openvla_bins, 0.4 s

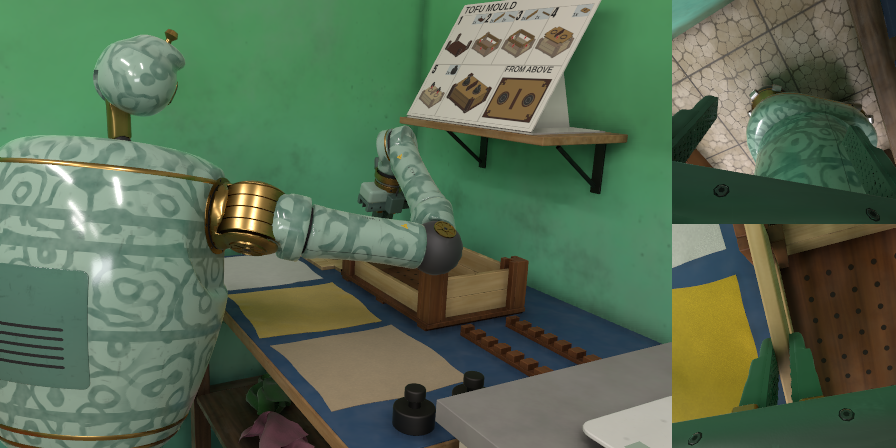R 93 23 1415, -15 86 49, 90 -9 43, 11. L -489 334 1420, -3 97 23, 97 8 -22, 110. Base. Camera 1307, 2 -97 -23

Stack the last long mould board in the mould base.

129 135 129 128 128 128 0 128 128 128 128 128 128 255 128 128 128
